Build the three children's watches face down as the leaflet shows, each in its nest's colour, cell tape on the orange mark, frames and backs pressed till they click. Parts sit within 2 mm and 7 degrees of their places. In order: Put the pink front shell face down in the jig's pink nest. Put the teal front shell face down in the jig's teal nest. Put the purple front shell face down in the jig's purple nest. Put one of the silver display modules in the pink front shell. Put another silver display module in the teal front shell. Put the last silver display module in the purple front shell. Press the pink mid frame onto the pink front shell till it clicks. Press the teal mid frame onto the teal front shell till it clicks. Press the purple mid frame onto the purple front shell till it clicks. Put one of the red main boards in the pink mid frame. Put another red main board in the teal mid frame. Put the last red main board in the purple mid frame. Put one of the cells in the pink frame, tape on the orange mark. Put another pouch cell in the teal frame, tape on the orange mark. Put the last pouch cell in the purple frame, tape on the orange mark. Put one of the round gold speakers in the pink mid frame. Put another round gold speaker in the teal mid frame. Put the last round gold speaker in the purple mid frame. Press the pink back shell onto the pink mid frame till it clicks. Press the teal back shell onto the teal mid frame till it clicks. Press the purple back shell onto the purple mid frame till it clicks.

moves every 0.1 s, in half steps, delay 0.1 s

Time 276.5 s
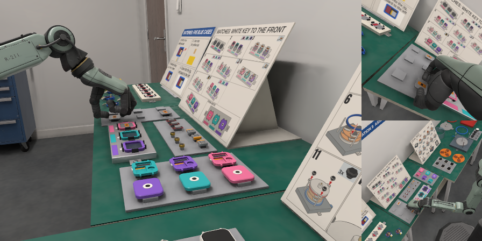C516 R451555465498600509598500521014t522533629i523580630m508553590r487548580e364513390

Rt500499499i500498499m500500499r500500499
Rt501503498i501496498m500500496r500500497
Rt501506498i501495497r500500496
Rm500500496
Rt500507498i501492497m500500496r500500496
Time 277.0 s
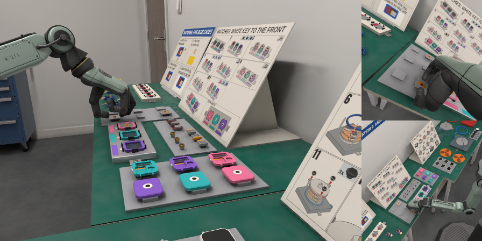C516 R451555465498600509598500521014t523532629i523579630m508553586r487548577e364513390

R500494500m500500496
R500480497m500500496r500500497
R506470486m500500496r500501497
R515464467503498497500
R526468443506498497500t500508497m500500497r500501497
